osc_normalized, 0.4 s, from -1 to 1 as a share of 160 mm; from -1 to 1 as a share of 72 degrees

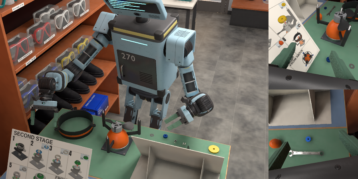R 671 -217 195, 55 23 -81, 38 -93 0, 110. L 366 353 207, 61 -63 -47, -78 -55 -28, 76. Base. Camera 1529 845 1259, -71 -43 -56, -51 86 -1

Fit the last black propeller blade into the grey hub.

[0.000, 0.000, 0.000, 0.000, 0.000, 0.000, -1.00, -0.176, 0.501, -0.310, -0.216, 0.073, 0.006, -0.38, 0.000, 0.000, 0.000]
